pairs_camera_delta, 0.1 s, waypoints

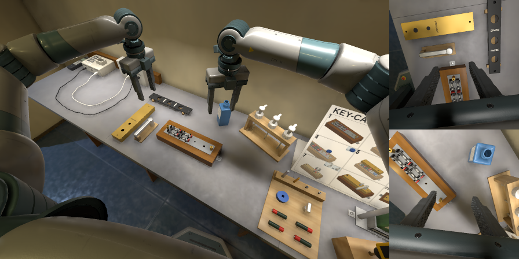R 103 -81 632, 0 62 78, 98 -14 11, 77. L -204 -159 698, 0 63 78, 50 -67 54, 65. Base. Camera 664, 0 -62 -78

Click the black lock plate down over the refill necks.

R: position x=+9 y=-11 z=+14 rotation rx=+0.0 ry=+0.5 rz=+0.3 | L: position x=+9 y=-6 z=+20 rotation rx=+0.2 ry=-0.5 rz=-0.2 | base forward=+0 left=+0 turn_left=+0.0
